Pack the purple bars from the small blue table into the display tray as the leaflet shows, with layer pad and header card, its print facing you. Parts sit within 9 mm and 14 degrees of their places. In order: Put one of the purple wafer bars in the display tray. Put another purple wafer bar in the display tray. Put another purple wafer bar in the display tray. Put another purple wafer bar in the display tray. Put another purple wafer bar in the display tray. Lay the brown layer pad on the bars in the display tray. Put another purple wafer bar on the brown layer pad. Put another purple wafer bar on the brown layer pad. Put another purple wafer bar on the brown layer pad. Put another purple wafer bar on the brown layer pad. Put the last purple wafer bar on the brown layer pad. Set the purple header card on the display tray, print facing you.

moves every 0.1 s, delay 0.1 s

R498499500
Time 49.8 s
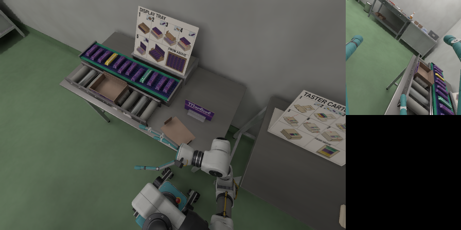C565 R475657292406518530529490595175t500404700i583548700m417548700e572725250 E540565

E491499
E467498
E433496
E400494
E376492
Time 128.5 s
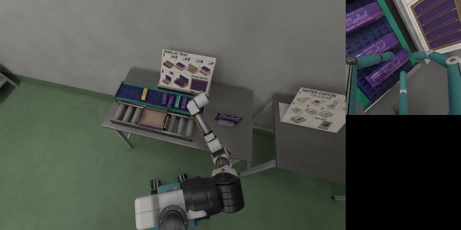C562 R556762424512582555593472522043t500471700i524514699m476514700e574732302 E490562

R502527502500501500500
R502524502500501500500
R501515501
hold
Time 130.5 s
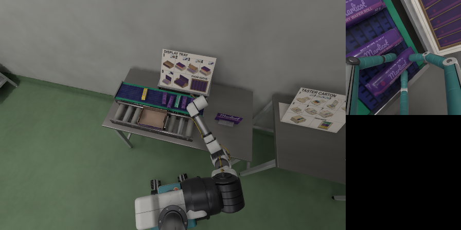C562 R557769425512583555594472521029t500477699i513508697m481514699e573734301 E490562

R498451499t500507499i503501502m508489497e504490515
R490443496501500501500i505502502m507488497e500489517
R476444492501501503500t500508498m508487496e491493515
R459456487502501506500i499500500e481499510
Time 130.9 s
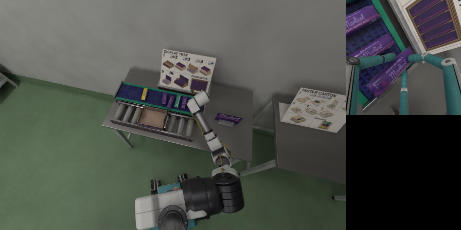C562 R555754424511582556594473521032t500476699i516509698m480513699e573731305 E490562

R445473483503501508500e474506502
R437487480503501509500e470511494
R433495478503501509500t500509498m510487496e467513490
R432498478503501509500t500510497e466513487
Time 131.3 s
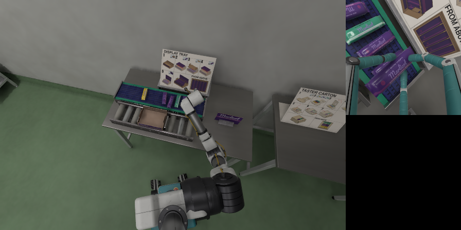C562 R536747419505581558596481519031t500476699i515509698m480513700e564734304 E490562

R431499478504501510500e466512486
R431500478504501510500e466511484
R432500478504501510500e466510484
R432500478504501510500i498499499m510486495e465509484
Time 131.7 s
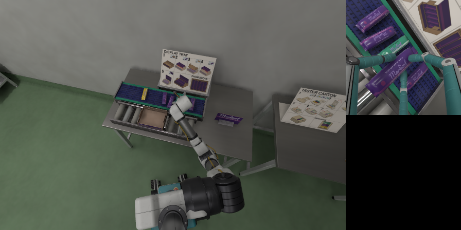C562 R514747412497579562598491517031t500477699i515509698m480513700e552738300 E490562

R432500479504501510500e466508483
R431499479504500510500m511486495e466507483
R431499479504500511500e466505482
R431500478504500511500t499510497i499499500e466505482
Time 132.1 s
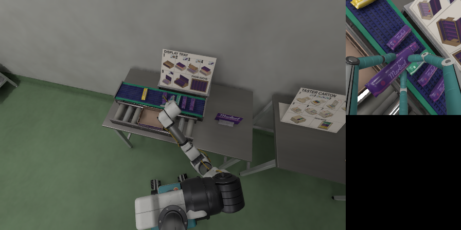C562 R491747406488575565599501516030t500476699i515509698m479512699e541740294 E490562

R432500478504501511500t499511497m512486495e467503482
R432501478504501510500t499511497e468502482
R432502478504501510500e468500482
R435509480504501509500e472500481
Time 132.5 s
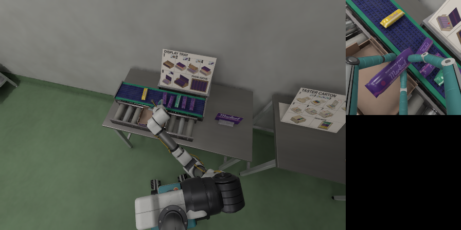C562 R469747400481571568598512515030t500476699i515509698m479513699e530741288 E490562

R442522482503500508500e479502479
R456534487502500506500e489503481
R472539492e497504484
R486536496501500502500e503504489
